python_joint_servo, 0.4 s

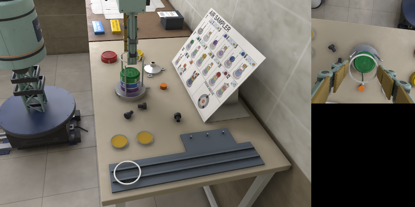R joints 49 39 100 -1 40 -47, 549 -592 187, 0 -1 -100, 2 100 -1, 77. Torso joints 151. Base. Camera 430 -1359 632, 22 72 -66, 97 -23 7
arm.servo_j([0.849, 0.685, 1.752, -0.009, 0.700, -0.824])
arm.gripper.move(0.077)
torso.move(0.151)
base.move(0.000, 0.000, 0.000)

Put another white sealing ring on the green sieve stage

arm.servo_j([0.847, 0.752, 1.778, 0.001, 0.608, -0.854])
arm.gripper.move(0.073)
